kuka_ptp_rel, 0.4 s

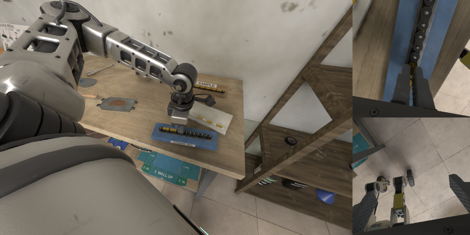R joints -25 127 36 114 -57 82 -140, 373 -279 235, 0 0 -100, 0 -100 0, 110. L joints 107 57 -121 129 -93 72 7, 336 213 52, 0 0 -100, -89 -46 0, 6. Torso joints 436. Base. Head 39 48. Camera 102 49 428, 53 42 -74, 62 -78 0

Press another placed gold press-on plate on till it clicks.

L: PTP_REL {A1 -0.61, A2 -0.16, A3 -0.20, A4 -0.16, A5 -0.62, A6 -0.44, A7 0.15}
L: GRIP(8.1)
